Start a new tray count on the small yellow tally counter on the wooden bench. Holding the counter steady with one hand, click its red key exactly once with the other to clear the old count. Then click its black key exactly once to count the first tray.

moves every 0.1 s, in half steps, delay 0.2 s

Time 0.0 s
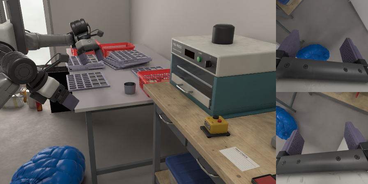C522 R442580431545575549575499434094e369602380 L445580551538587469441497419094e408568640

hold
B503500496
B510500487
B521500473
B532500459
B541501447
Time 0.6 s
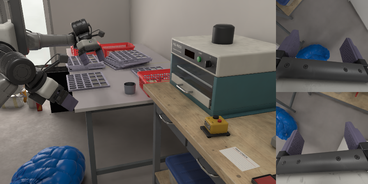C522 R442581429546575548572499431094e368602381 L449581549537587468439497421094e416568639

B549504437
B555506430
B560509425
B562513422
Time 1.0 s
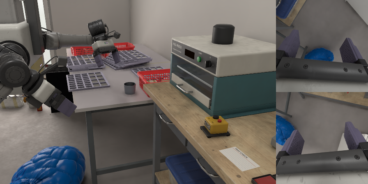C522 R444580421553575540561499421094e364602383 L469580539532587463428497431094e443568634

B562517421
B558519423
B553521427
B546521435
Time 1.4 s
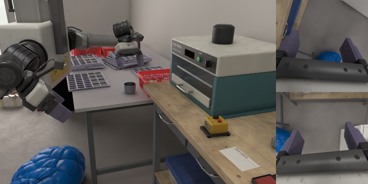C522 R445580414561574528542499409094e358602394 L496580523523587457414497449094e491568621

B538520445
B528517457
B519512470
B510507484
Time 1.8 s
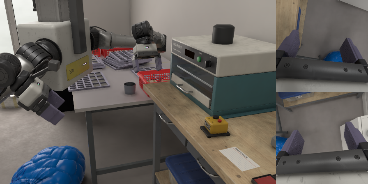C522 R443580412565574516525499403094e354602408 L513580510514587453406497465094e527568605

hold
hold
hold
hold
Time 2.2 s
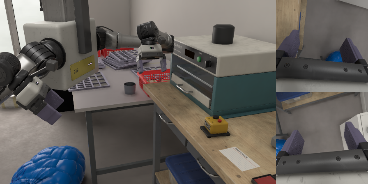C522 R442580412565575513521499402094e353602414 L515580507512587453405497469094e537568600

hold
hold
hold
hold
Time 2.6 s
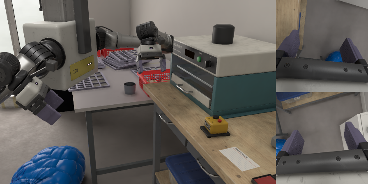C522 R442580412565575514521499402094e353602414 L515580507513587453405497469094e537568600

R514518500492490498500 L510504496500494502460
R528538499482480494500 L520508492500490504460
R548558499470468491500 L534510485500482506460
R562570501462458489500 L542512483500478508500
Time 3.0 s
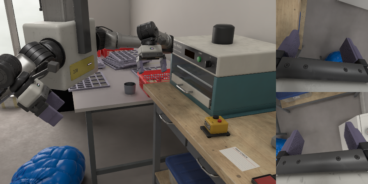C522 R445584412566574514528493404094e353603414 L517581506513587453406495465094e537569600

R570576504458454489500 L546512479500476508500
R576574510458454489500 L546512479500474508460
R580568520456454487500e525488471 L546512479500474508460
R583560526456454487500e535478461 L548512479500474506460
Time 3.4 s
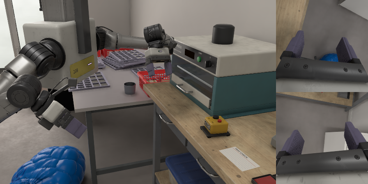C522 R459599413567573514554465423094e357605413 L526583502516588456414490450066e537570597

R587550534456454487500 L548510479498474506460
R589542538456456487500 L546508481498474506460
R587532544458458489500 L544508481498476506461
R581524546460460489500e583468448 L542508481498478506500
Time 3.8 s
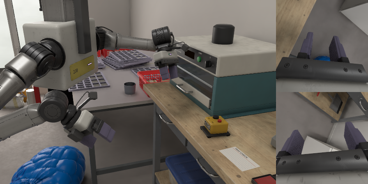C522 R474609419569571514568443454094e363602406 L535586499519589458424486437035e537571595

R575516546462462489500e587510472 L542508481498478506500
R571512548462464489500e590542494 L540510485500478506500
R573506552462464491500e596554504 L538508485500478504500
R577502558460460489500e606554512 L542508483498478504500
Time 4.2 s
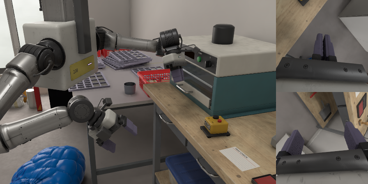C522 R491614428571569513570429493094e380597397 L544587494521590461436482425000e537572591

R583500564456458489500e614552517 L546512479496476506500
R586498568454456489500e617544523 L546514479496474506500
R586494568454458487500 L546512481498474504500
R583494566454458487500 L546514479498474504500
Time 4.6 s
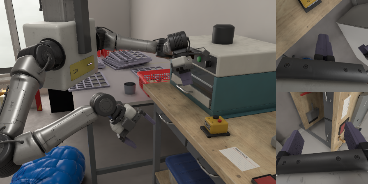C522 R509615442573568513559429539094e407610400 L554590490524590464452479415000e537572585

R581494566454458489500 L546516479496474506500
R583494566454458489500 L546518479496474506500
R583496566454458489500 L544518481496474504500
R585500564454460487500 L542520481496474504500
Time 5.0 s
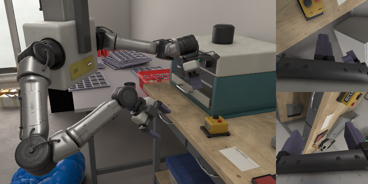C522 R527614456574566513535445576094e430613406 L563593486527591467470475408000e537573579

R585504562452460487500 L542524483496474504500
R585510560452460489500 L542528483496474504500
R585514556454462489500e579484540 L538528483496474502500
R575516544460466491500e563486537 L530526485496478502500
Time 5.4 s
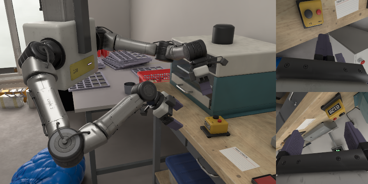C522 R542614468576564513510470595094e445611412 L571597483529591470486473405000e536574574

R557518533470474493500e547488527 L524520489498484502500
R538514519480482494500 L516514494498488502500
R522510510488490496500 L510508496
R510504506494496498500 L504504498
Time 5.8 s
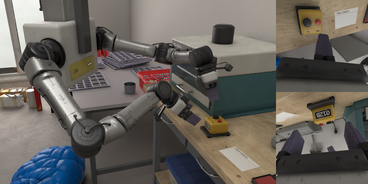C522 R557618477577562513486497599094e461607420 L578603480532591472501470404000e535576568

L500502498500498500500
hold
L500500500500500500500
hold
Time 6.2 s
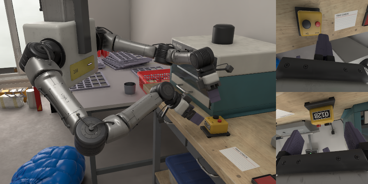C522 R559618478578562513484500599094e462606421 L578603480532591473503470405000e534576568

hold
R510508502500500498500 L504504498
R524518503502500494500 L512510494
R542530507504500488500 L520520492
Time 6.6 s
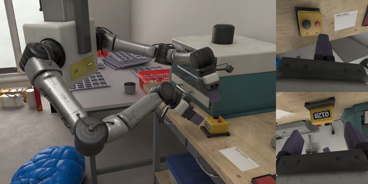C522 R559618478578562513484500599094e462607421 L578603480532591473503470405000e534576568

R556540509504500482500 L526530489
R558544511502500482500 L526538491
R550540509502500484473 L522542492
R536528507502500488500 L516542494
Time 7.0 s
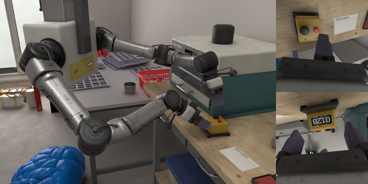C522 R568625479583554514484500599094e463610425 L583608478532591473503470405000e534577565

R524518503502500492500 L510536496
R514510502 L504526498
L502516500
L502510500
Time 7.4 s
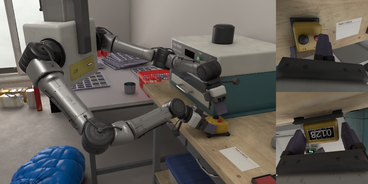C522 R576631481587547514484500599072e466613432 L585617477532591473503470405000e532580561

hold
R500500500500500500494
hold
hold
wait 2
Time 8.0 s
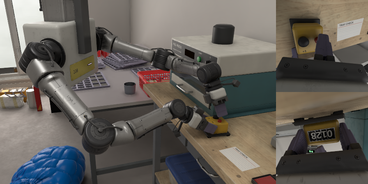C522 R576631481587547515484500599072e466613432 L586618477532591472503470405000e531581561

L500506500
L500514500
L500518500
L500516500
L500516500
L500514500
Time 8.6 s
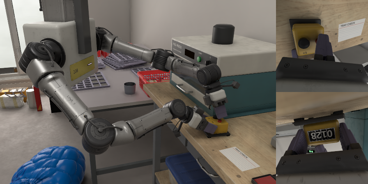C522 R576631481587547515484500599072e466613432 L586621477532591473503470405000e531582561

L500510500
hold
L500494500
L500482502
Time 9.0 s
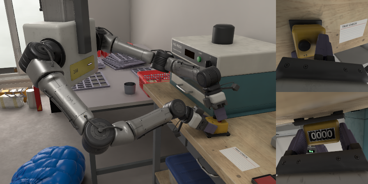C522 R576631481587547515484500599072e465613432 L586622477532591472503470405000e531583561

L498474508
L496474518
L495482532
L495492538
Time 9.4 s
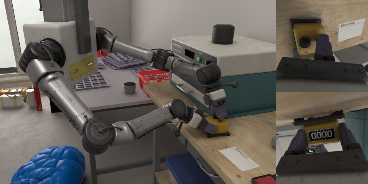C522 R576631481587547515484500599072e466613432 L585618479532591473503470405000e532582563

L495502534
L496506522
hold
L500504502
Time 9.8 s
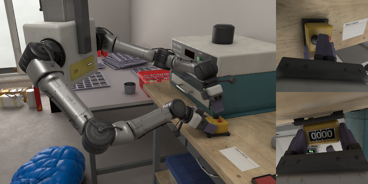C522 R576631481587547515484500599072e466613432 L584617485532591472503470405000e533583570

hold
hold
L500506500
L502512500
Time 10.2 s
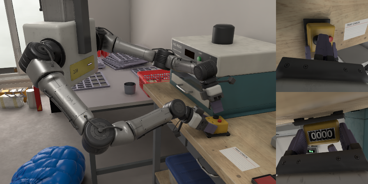C522 R576631481587547515484500599072e466613432 L584618486532591472503470405000e533583571

L500518500
L500518500
L500516500500502498500
L502514500
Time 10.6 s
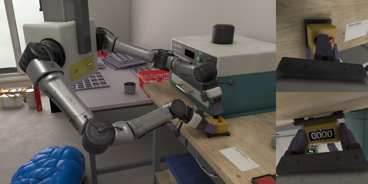C522 R576631481587547515484500599072e466613432 L584621486532591472503470405000e533584571

L502512500
L502506500
L500494500
L500482500
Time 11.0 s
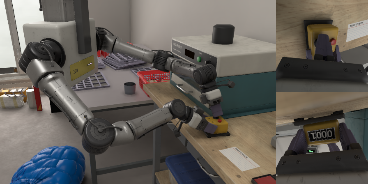C522 R576631481587547515484500599072e465613432 L584622485532590472502470405000e533586571

L500472500
L502470500
L502478500
hold
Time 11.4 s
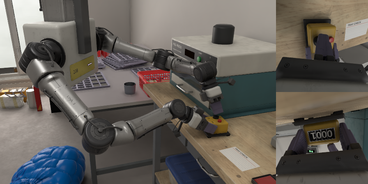C522 R576631481587547515484500599072e466613432 L584617485532590472502470405000e533583571

hold
hold
R500500500500500500522 L498492502
L496482504
L494470510
